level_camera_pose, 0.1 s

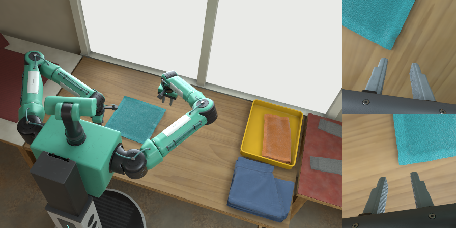R 31 1694 1325, -5 100 1, -93 -4 37, 36. L -334 1694 1160, 0 100 0, -7 0 -100, 35. Base. Camera 1780, 3 81 59, 100 -3 0
R508924581495600501407496537036 L417924540500600500493500400035 B500500500

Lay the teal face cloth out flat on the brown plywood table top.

R509922583499600500407499537036 L416921539500600500499500400035
